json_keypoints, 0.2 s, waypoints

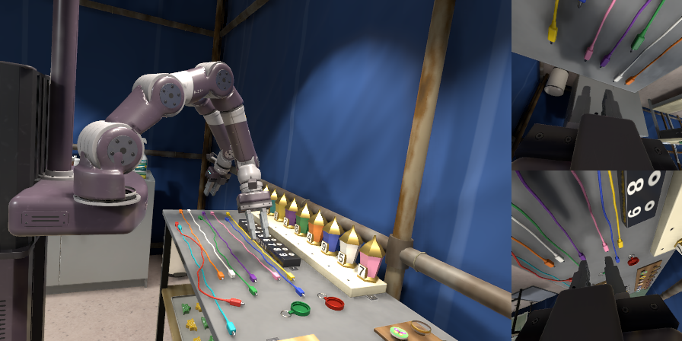R 462 -123 929, 9 -48 -87, 98 -13 18, 28. L 450 400 936, -18 44 -88, -96 -29 5, 23. Base. Camera 81 -902 1223, 40 91 -12, 91 -39 12
{"right": {"points": [450.6, -65.6, 1034.0, 438.5, -120.1, 925.1, 484.9, -126.3, 933.4]}, "left": {"points": [471.2, 347.1, 1041.4, 429.6, 393.5, 936.7, 470.4, 406.0, 934.7]}, "base": [0.0, 0.0, 0.000]}

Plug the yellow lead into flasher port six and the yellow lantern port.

{"right": {"points": [497.6, -103.2, 990.3, 492.6, -177.2, 893.0, 539.0, -166.6, 894.2]}, "left": {"points": [531.1, 290.7, 992.7, 509.8, 361.5, 895.8, 552.5, 361.4, 895.7]}, "base": [0.6, 0.3, 0.001]}
